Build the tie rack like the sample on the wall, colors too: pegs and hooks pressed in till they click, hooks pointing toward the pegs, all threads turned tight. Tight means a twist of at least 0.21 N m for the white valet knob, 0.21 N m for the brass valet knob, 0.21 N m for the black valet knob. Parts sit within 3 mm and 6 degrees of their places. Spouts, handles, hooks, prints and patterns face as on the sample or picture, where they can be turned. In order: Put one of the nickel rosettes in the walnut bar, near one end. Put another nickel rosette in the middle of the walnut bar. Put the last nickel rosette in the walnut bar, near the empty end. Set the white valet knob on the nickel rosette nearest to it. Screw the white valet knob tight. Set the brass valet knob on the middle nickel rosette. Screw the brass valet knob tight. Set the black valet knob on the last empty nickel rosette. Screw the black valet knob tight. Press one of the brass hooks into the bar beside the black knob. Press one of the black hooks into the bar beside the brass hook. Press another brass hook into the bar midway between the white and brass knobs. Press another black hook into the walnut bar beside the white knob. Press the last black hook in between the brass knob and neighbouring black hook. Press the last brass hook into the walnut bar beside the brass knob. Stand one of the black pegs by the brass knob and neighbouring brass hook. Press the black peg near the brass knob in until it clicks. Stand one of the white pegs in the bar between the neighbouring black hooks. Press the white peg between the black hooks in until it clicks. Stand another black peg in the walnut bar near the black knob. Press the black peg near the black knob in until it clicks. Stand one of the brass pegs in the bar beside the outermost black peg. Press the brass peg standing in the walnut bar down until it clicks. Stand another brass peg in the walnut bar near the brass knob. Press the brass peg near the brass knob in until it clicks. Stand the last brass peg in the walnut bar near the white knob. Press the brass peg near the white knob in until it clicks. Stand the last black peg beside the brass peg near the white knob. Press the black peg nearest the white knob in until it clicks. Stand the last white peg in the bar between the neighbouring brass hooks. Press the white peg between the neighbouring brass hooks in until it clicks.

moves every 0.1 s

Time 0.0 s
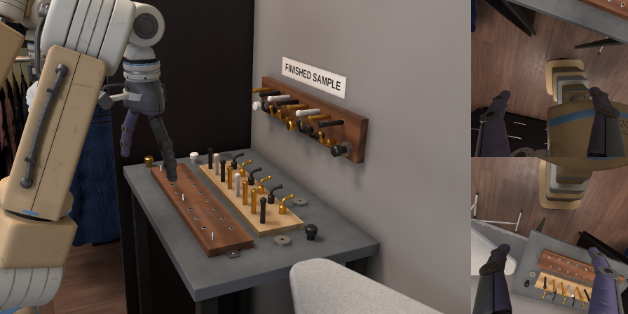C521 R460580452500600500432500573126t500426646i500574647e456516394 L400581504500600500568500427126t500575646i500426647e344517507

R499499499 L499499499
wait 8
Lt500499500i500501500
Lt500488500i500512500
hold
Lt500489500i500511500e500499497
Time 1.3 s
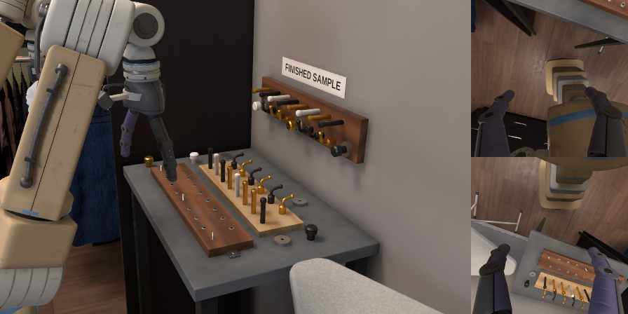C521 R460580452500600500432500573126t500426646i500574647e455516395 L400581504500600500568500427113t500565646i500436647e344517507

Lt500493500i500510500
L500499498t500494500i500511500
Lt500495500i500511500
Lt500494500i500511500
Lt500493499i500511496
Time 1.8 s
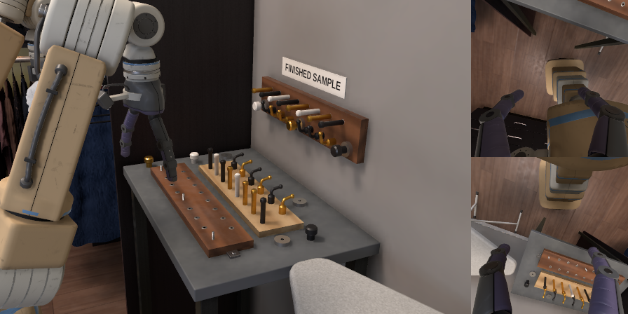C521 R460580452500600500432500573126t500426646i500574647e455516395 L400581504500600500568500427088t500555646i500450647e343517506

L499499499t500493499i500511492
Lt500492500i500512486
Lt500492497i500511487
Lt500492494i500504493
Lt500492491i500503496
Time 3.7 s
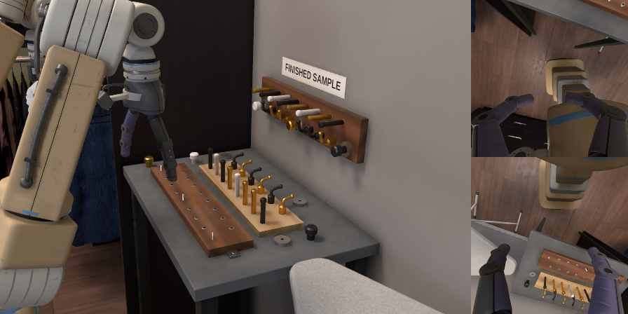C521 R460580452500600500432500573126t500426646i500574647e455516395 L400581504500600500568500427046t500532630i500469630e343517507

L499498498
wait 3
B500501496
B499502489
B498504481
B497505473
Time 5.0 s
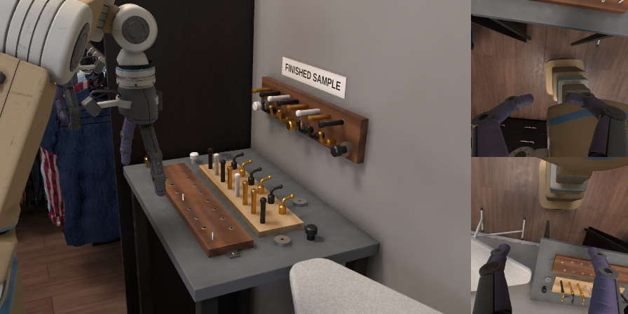C521 R459580439500600500447500585126t500426646i500574647e444516383 L410581501500600500553500415046t500532630i500469630e355516515

B495513436
B495514432
B494515427
B494515424
B494515423
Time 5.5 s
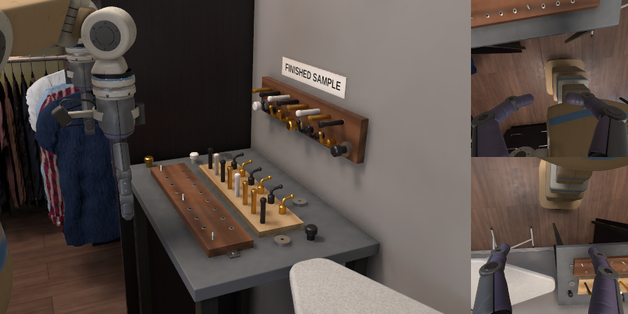C521 R454580421500600500471500596126t500426646i500574647e425516372 L423581494500600500529500404046t500532630i500469630e374516522

B494517418
B494517417
B493517416
B493517419
B494517418
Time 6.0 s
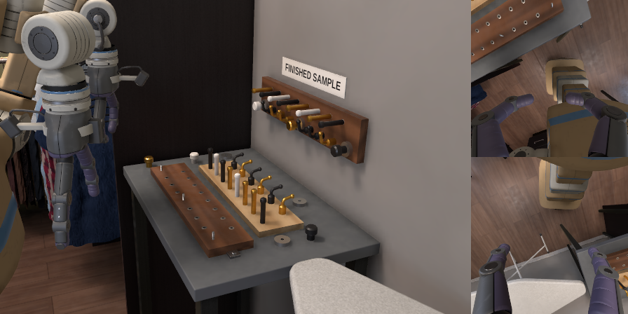C521 R443580403500600500503500600126t500426646i500574647e399516365 L436581482500600500498500400046t500532630i500469630e398516523

B494516419
B494516422
B494516423
B494515427
B495514433
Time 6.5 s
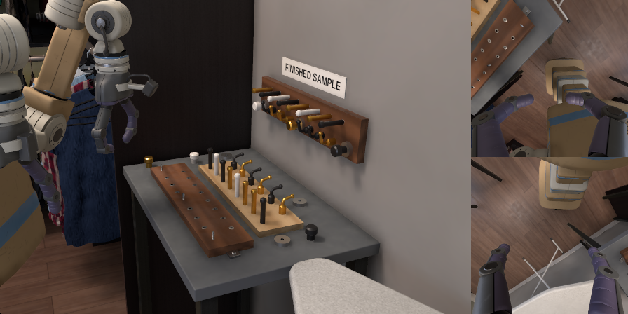C521 R427580390500600500532500595126t500426646i500574647e375516366 L444581467500600500468500405046t500532630i500469630e419516518

B495513437
B495511442
B496510447
B496510452
B496509460
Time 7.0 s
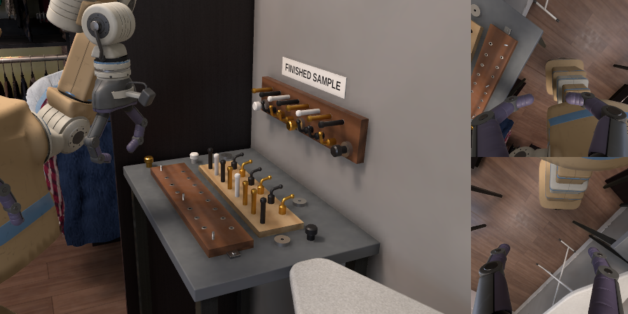C521 R414580383500600500551500586126t500426646i500574647e357516372 L447581455500600500449500414046t500532630i500469630e434516510

B497507467
B498505473
B499504482
B499502489
hold
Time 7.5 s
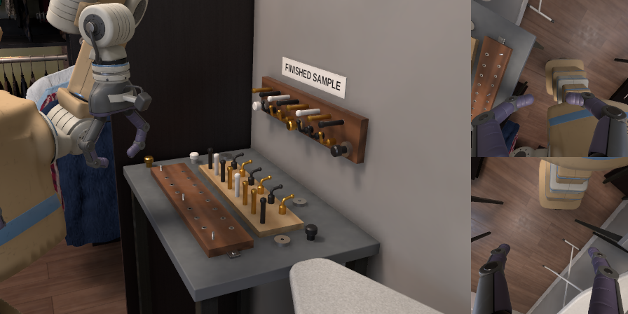C521 R408580382500600500559500581126t500426646i500574647e351516375 L447581450500600500441500419046t500532630i500469630e439516506

hold
hold
hold
L507482499485496510500e512508528
L515466497471492520500e529522554
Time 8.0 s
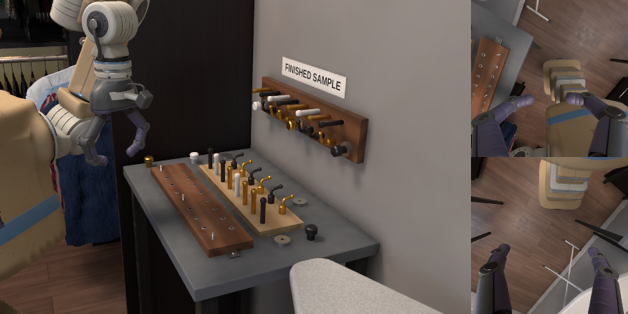C521 R407580381500600500559500581126t500426646i500574647e351516375 L448578449494599491444489418046t500532630i500469630e441518512

L519460499466491525500e540536555
L518460500466491527500e542547548
L515459501467493528500
L512456502468496529500
L509458506471498527500
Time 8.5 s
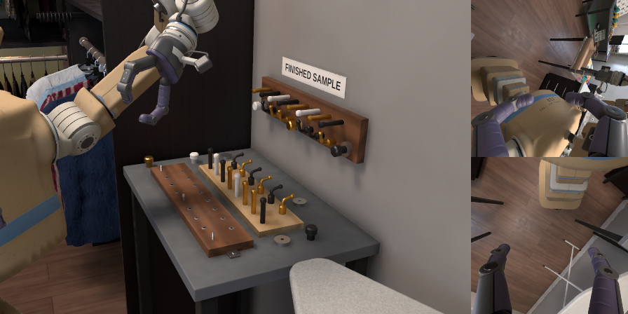C521 R408580382500600500559500581126t500426646i500574647e351517375 L457555448455562436479422441046t500532630i500469630e462543537

L506461509474500525500
L502465512478502521500
L498470514482504517500
L495472516484505515500
L493473519486506512500
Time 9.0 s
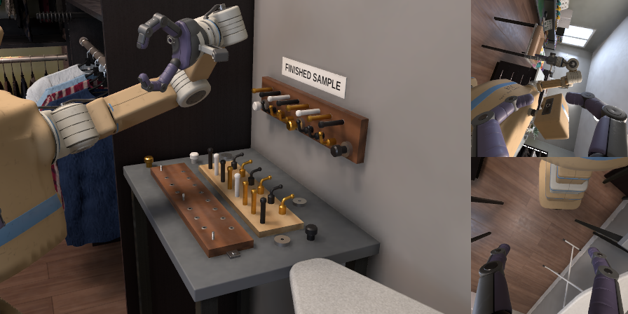C521 R408580382500600500559500581126t500426646i500574647e350517375 L458536455438514423511404474046t500532630i500469630e468567545

L489474523487508509500
L486475528488510508500
L483477534489512505500
L479479539490514501500
L477483542491516497500
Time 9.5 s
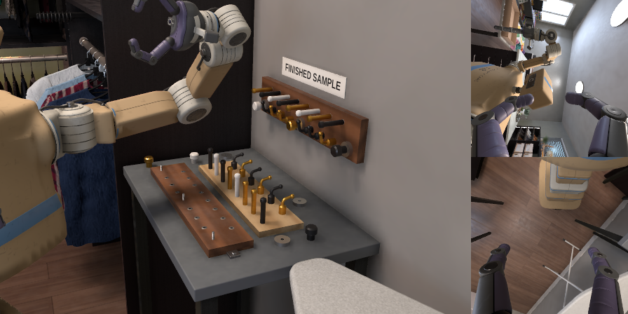C521 R408580382500600500559500581126t500426646i500574647e350517375 L451523472425492435519402491046t500532630i500469630e469578547

L475488544492517494500
L475493545492518492500
L476497546491520491500
L476502547490522489500
L477506546490522489500
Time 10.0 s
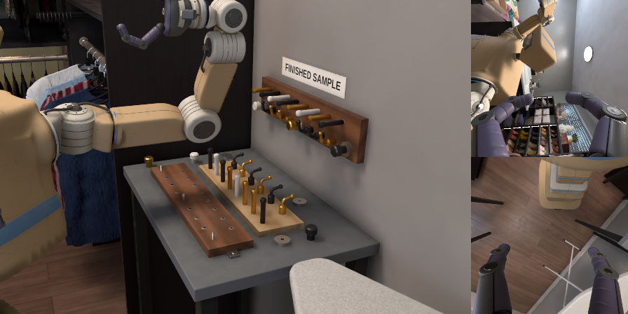C521 R408580382500600500559500581126t500426646i500574647e350517375 L439520498407496463503400504046t500532630i500469630e476586533

L479510547488524489500
L481514546485526490500
L484518542483527492500
L488522541481528493500
L494527539478529495500
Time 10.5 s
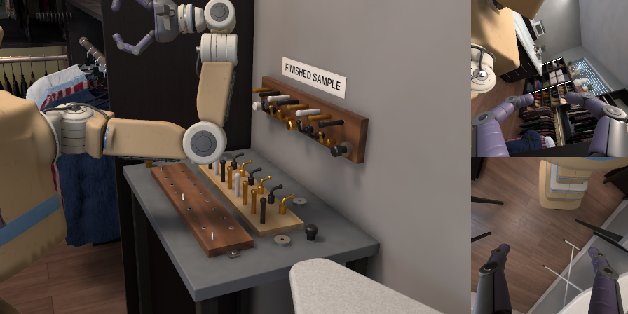C521 R408580382500600500559500581126t500426646i500574647e350516375 L431529524400507506495406534046t500532630i500469630e481588498

L499531536474529497500
L506535531470530498500
L513538526468531499500
L521538517467530500500e465466447
L528538511465529500500
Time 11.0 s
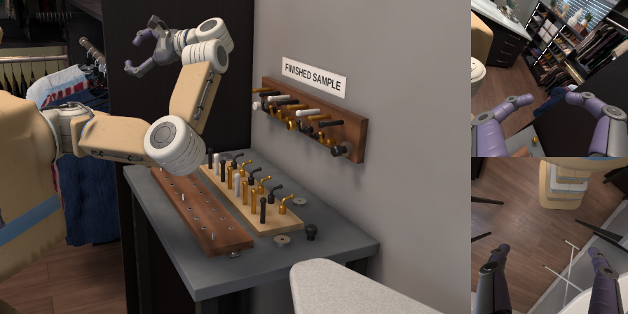C521 R408580382500600500559500581126t500426646i500574647e351516375 L437550541415523547524438575046t500532630i500469630e468576464

L532535504465527500500
L534533499465527499500
L537531495465527498500
L539529492467527497500
L540527489468527495500
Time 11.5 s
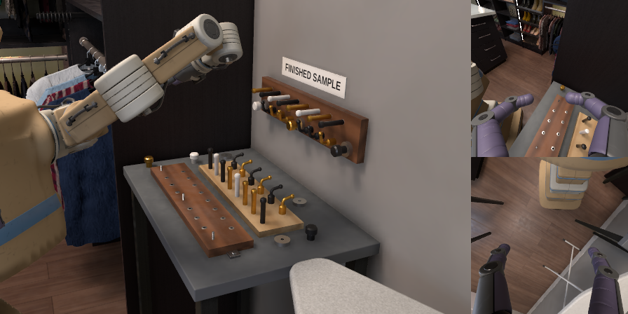C521 R408580382500600500559500581126t500426646i500574647e351516375 L458569541440556557563490577046t500532630i500469630e450546459

L541525487468526494500
L542523485469526492500
L542522484470526490500
L541521483472526489500
L542520482473526487500
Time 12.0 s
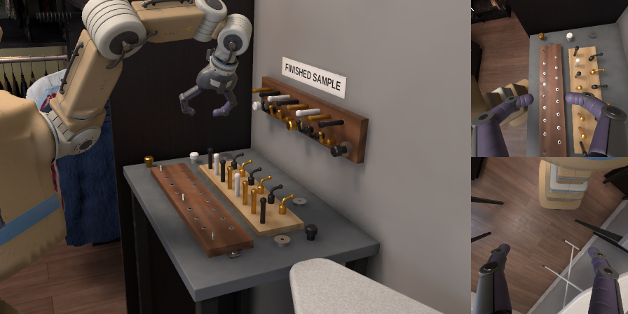C521 R408580382500600500559500581126t500426646i500574647e351516375 L482584532472588537592514536046t500532630i500469630e442524479

L542519481474525486500
L539517482476523487500
L525510488484515491500
L508502495493506495500
hold
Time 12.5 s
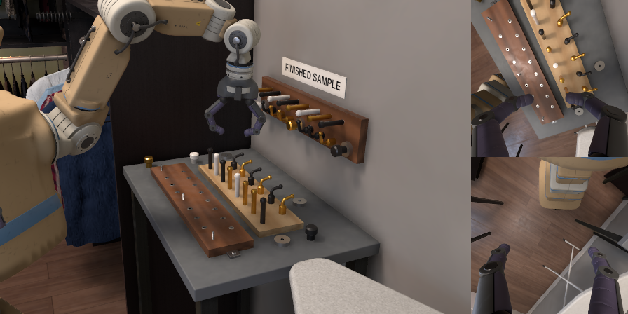C521 R408580382500600500559500581126t500426646i500574647e351516375 L498592524494599510600506502046t500532630i500469630e444520494

hold
hold
hold
L503504494500498500500
L508510487500495499500
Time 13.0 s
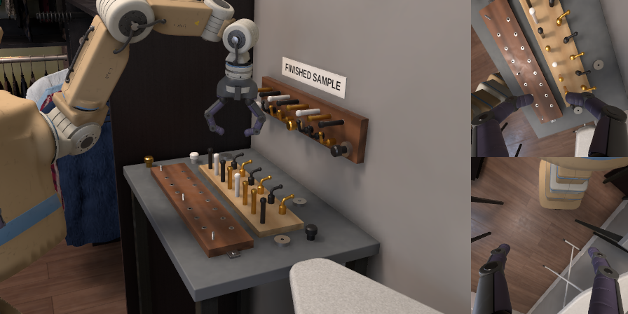C521 R408580382500600500559500581126t500426646i500574647e351516375 L499593523495599510600505503046t500532630i500469630e444520494

L515517478499490499500
L520523471498486499500
L522526468498483498500
L522526467498482497500
L523527466497482497500
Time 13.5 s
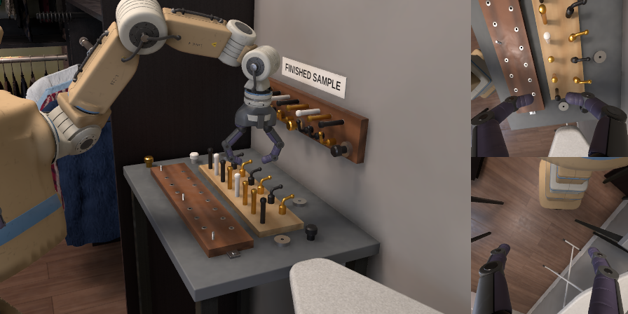C521 R408580382500600500559500581126t500426646i500574647e351516375 L510606508495600506596503529046t500532630i500469630e452526493

L523527467497481497500
L523528467498481497500
L521529468498482496500e522526488
L519531471498483496500e522530484
L517532475499485497500e521531486
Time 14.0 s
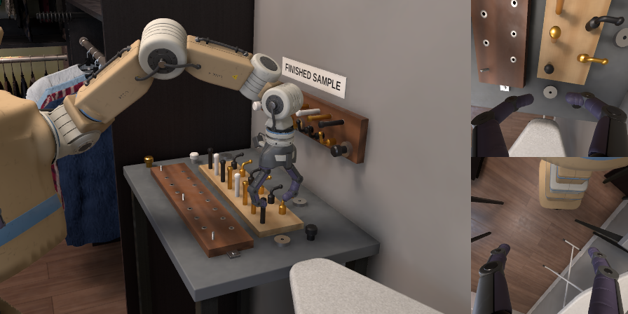C521 R408580382500600500559500581126t500426646i500574647e350516375 L522623490498600501580501560046t500532630i500469630e463538489

L511527483499489498500e515525490
L504518492499493498500e509517492
L500509497e505511494
L499503499500499499500e504507498
L499501499e503505500
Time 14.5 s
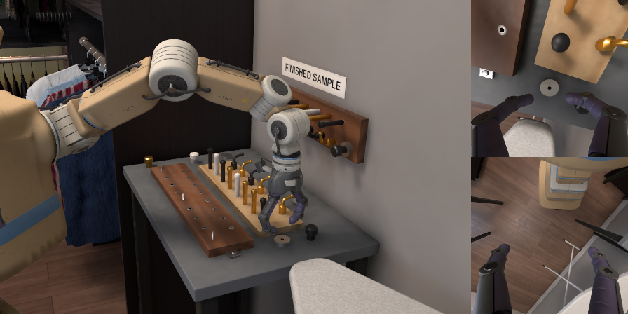C521 R408580382500600500559500581126t500426646i500574647e350516375 L526633485500600500572500569046t500532630i500469630e468546484

Le502503501
hold
hold
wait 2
L498497500
hold
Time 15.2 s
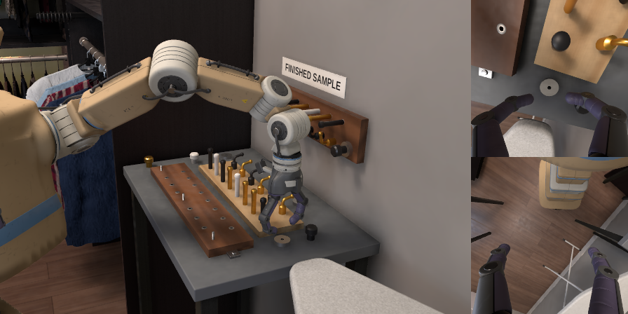C521 R408580382500600500559500581126t500426646i500574647e350516375 L526633485500600500572500569046t500532630i500469630e468546484

hold
hold
L498505500
L497513501e506513494
L497517501e507515494
L498516500e507514497
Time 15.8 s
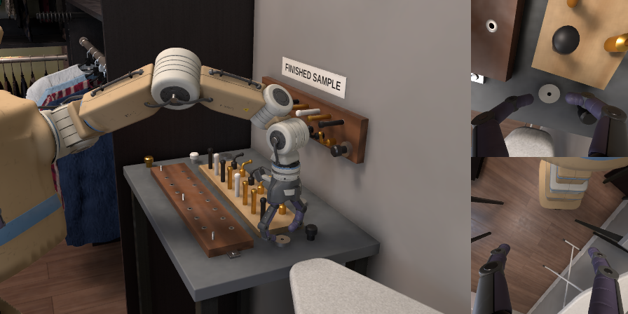C521 R408580382500600500559500581126t500426646i500574647e350516375 L525639485500600501572500569046t500532630i500469630e469549482

L498512499
L498508500
L498503500
hold
Lt500499500i500504499
Lt500495500i500509498
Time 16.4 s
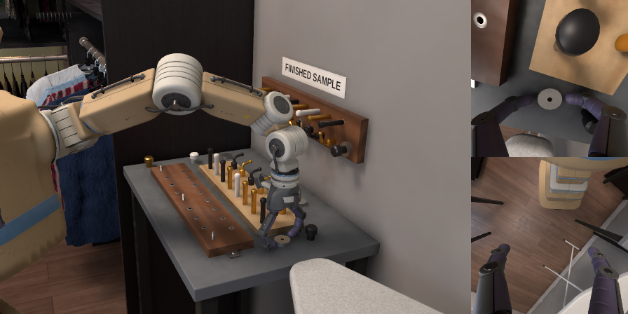C521 R408580382500600500559500581126t500426646i500574647e350516375 L525642485500600500572500569046t500532630i500469630e470552481

Lt500491498i500514496
Lt500501501i500497502
hold
L498498500t500507502i500490503
Lt500506501
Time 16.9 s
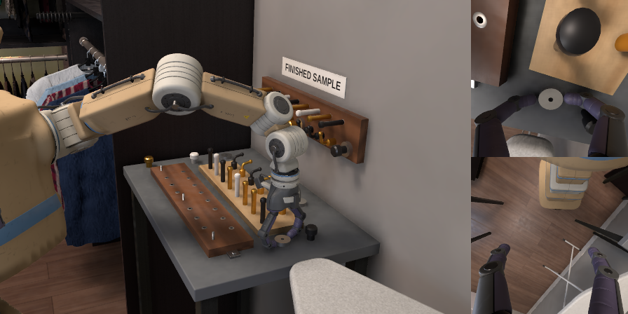C521 R408580382500600500559500581126t500426646i500574647e350516375 L525642485500600500572499569042t500530630i500472630e470552481

Lt500504501i500495501
L498498500t500503502i500496502
Li500496502
Lt500501501
hold
L499500500
Lt500499500
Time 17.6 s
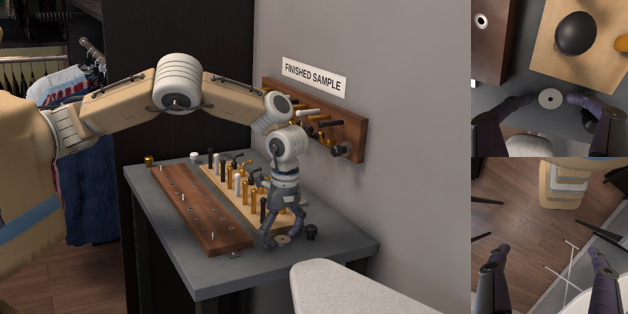C521 R408580382500600500559500581126t500426646i500574647e350516375 L525641485500600500572500569049t500533631i500468631e470552481

L499501500
hold
Li500499501
hold
Li500500501
Lt500499500
hold
Li500501501
hold
L499501500
Li500501501
Lt500499501i500502501
hold
hold
hold
Lt500500501
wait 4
Lt500501502
hold
hold
Li500501501
hold
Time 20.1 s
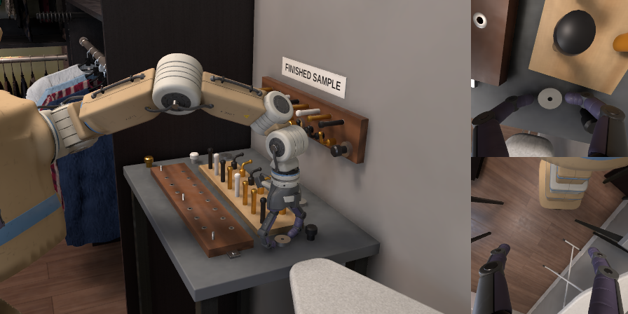C521 R408580382500600500559500581126t500426646i500574647e351516375 L525641485500600501572499569045t500532631i500469631e470552481

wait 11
Lt500502501
hold
hold
hold
hold
hold
hold
Li500499500
hold
hold
hold
hold
hold
hold
Lt500501502
hold
L498496500
L498488499
L491477498t500501500
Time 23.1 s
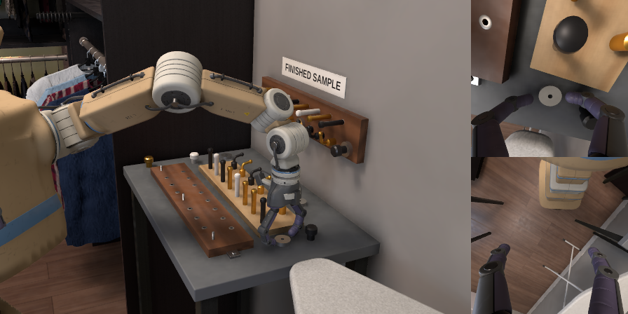C521 R408580382500600500559500581126t500426646i500574647e351516375 L525639485500600500572500569047t500532632i500469631e470551482

L481468497t500500498
L469470495t500499498
L459479493
L455489492
L453495492
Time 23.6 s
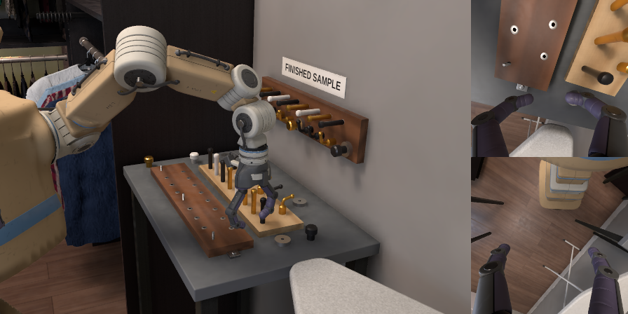C521 R408580382500600500559500581126t500426646i500574647e350516375 L506628482501600500572499569046t500532630i500469631e455538471

L454499492
L455500493500500501500
L464500494
L477501496e486495495
L487501498e493494501
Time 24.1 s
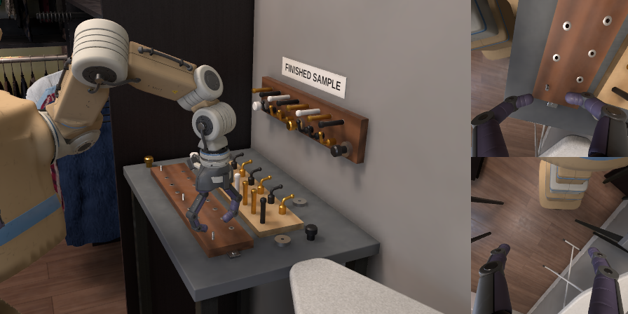C521 R408580382500600500559500581126t500426646i500574647e351516375 L488629479501600500572500569046t500531630i500469631e440535461

L493500500e498496503
L496499500e500498502
hold
hold
L499499500
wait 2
L499499501
hold
L499499500
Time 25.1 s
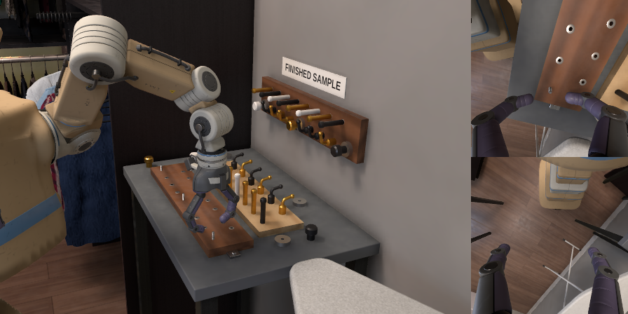C521 R408580382500600500559500581126t500426646i500574647e351516375 L487629479500600500572500569046t500531630i500469631e439533462

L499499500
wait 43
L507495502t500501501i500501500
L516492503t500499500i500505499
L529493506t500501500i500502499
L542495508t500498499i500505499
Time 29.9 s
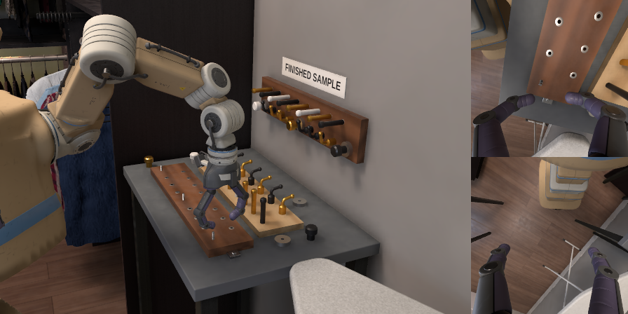C521 R408580382500600500559500581126t500426646i500574647e351516375 L495627480500600500572500569044t500531631i500471630e444534466

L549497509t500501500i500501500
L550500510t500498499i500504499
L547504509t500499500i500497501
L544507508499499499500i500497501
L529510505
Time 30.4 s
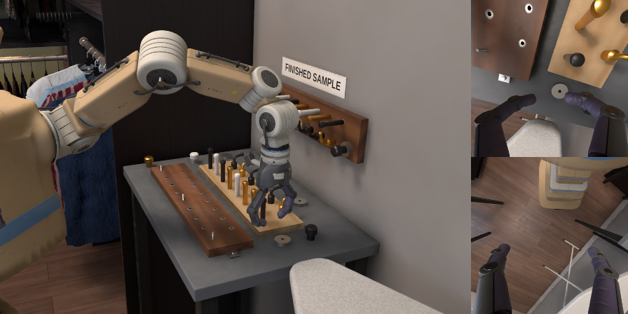C521 R408580382500600500559500581126t500426646i500574647e350516375 L521629485499600500572501570042t500530630i500472630e465543482

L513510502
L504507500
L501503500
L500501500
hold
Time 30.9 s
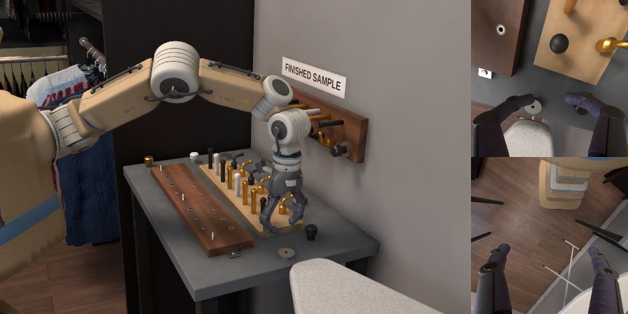C521 R408580382500600500559500581126t500426646i500574647e350516375 L526633485500600500572500570043t500530630i500470631e469547485

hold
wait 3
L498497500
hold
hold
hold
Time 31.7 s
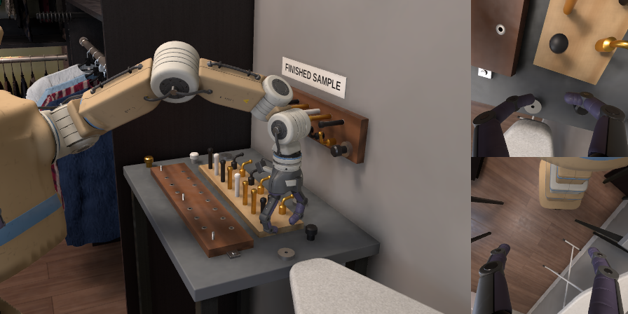C521 R408580382500600500559500581126t500426646i500574647e350516375 L526633485500600499572500570043t500530630i500470631e468547485

L499499487
L500500473e502511489
L500501467e504516487
L500501471e505516491
L499504485500500500500e504513495
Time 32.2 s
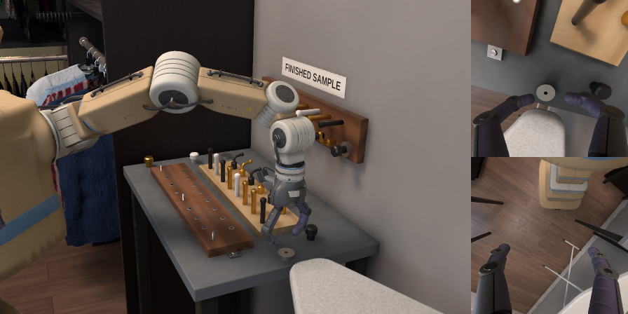C521 R408580382500600500559500581126t500426646i500574647e350516375 L526634473500600500572500570043t500530630i500470631e469551480

L498508499
L498513501
L498515497
L498511496
L498507498
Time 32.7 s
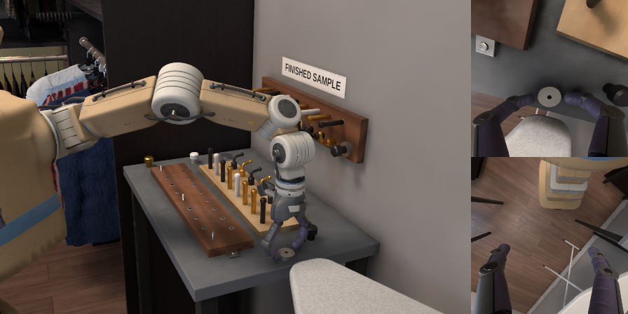C521 R408580382500600500559500581126t500426646i500574647e350516375 L526641472500600500572500570043t500530630i500470631e470556478

hold
L498500501
Lt500494500i500505500
hold
hold
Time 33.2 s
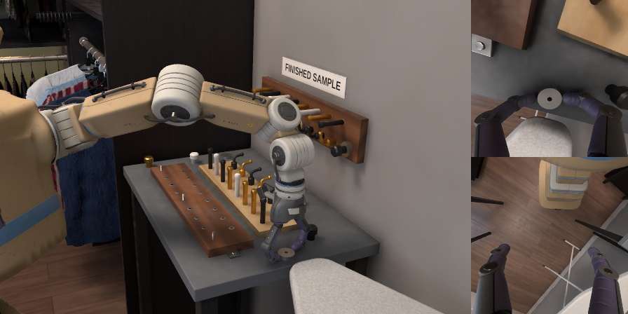C521 R408580382500600500559500581126t500426646i500574647e350516375 L526642472500600500572500570036t500526630i500473630e470556478

Lt500497500i500505500
Li500505500
Lt500498500i500505500
Lt500501499i500502499
Lt500499498i500505497
Lt500496497i500508496
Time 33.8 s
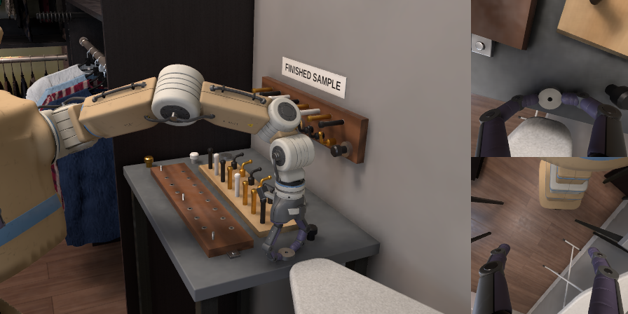C521 R408580382500600500559500581126t500426646i500574647e350516375 L526642472500600500572500570031t500525630i500478630e470556478

hold
Lt500494498i500508497
Li500508498
hold
hold
